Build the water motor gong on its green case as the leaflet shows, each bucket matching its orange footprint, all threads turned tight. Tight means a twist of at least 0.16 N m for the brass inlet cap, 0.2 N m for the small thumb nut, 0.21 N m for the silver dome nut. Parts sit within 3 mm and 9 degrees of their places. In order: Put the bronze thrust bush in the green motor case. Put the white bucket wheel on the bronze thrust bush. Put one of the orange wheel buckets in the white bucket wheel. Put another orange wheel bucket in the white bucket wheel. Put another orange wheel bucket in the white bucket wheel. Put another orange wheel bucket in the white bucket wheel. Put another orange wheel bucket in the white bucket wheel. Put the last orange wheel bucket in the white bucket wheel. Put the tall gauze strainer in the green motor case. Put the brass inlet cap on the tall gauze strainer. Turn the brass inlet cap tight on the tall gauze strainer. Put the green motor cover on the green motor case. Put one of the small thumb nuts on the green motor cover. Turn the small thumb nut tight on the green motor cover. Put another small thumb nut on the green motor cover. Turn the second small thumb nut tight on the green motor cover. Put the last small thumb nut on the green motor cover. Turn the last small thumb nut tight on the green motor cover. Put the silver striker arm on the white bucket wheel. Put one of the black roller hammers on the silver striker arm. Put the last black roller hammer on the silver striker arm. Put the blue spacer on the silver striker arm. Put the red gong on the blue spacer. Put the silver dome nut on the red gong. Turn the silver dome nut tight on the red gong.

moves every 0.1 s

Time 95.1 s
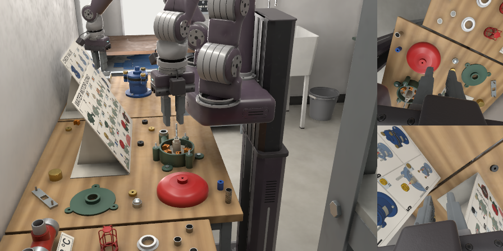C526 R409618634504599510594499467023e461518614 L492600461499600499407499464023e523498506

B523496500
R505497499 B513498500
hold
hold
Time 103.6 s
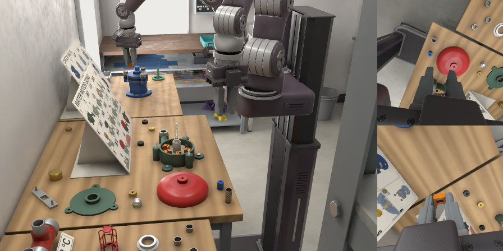C526 R442617644503600509597499474019e492519626 L528600475499600499407498463023e555498519

hold
hold
hold
hold
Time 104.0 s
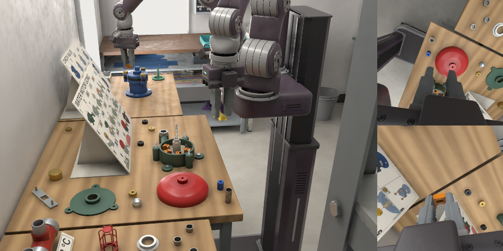C526 R439618643504599509597499474019e492519626 L525600474499600500407499463023e556498519

hold
hold
hold
hold
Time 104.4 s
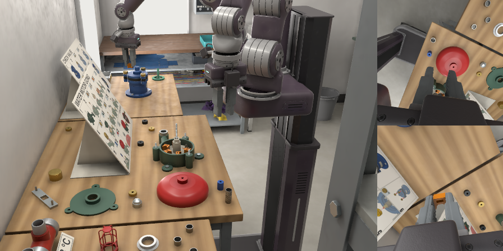C526 R440618643504600509597499474019e492519626 L526600474499600499407499463023e556498519

hold
R504502489500498500500
R508505477500494500500
R511511466500485500500
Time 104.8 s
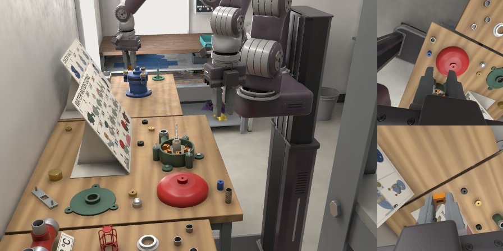C526 R442620637503599510598499481019e492518624 L526600475499600499407499463023e556498519

R511517460500475500500
R511519460500466500500
R510518464499461500500
R509515468499458500500
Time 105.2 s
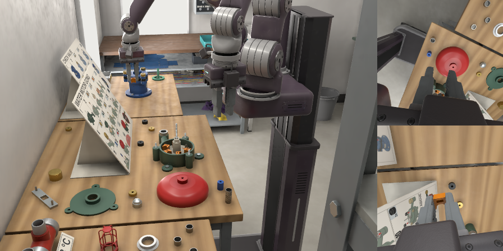C526 R446628620498599510595499532019e493518615 L526600474499600499407499463023e556498519

R508515471500457500500
R508515472500456500500
R508515471499456500500
R508514471499456500500
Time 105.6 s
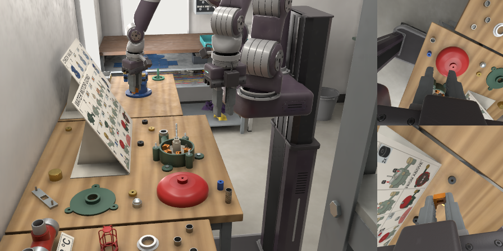C526 R449635608493600507555499583019e492519609 L526600474499600499407499463023e556498519

R508515472500456500500
R508515472500457500500
R509515471500457500500
R509515471499456500500
